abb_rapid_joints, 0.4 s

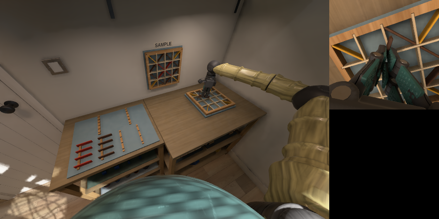R joints 96 55 79 85 96 85 -43, 824 -418 906, -3 2 -100, 95 -31 -3, 5. Torso joints 604. Base. Camera 132 -10 1456, 71 -8 -70, -11 -99 0
MoveAbsJ [96.3,54.9,79.0,85.2,95.7,85.4,-42.6], vmax, fine, tool0;
g_MoveTo 5.2;
Set_torso [604.5];
Set_base [0.0,0.0,0.0];

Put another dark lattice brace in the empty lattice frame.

MoveAbsJ [95.2,52.7,79.4,70.5,96.2,86.1,-49.4], vmax, fine, tool0;
g_MoveTo 0.0;
Set_torso [603.1];
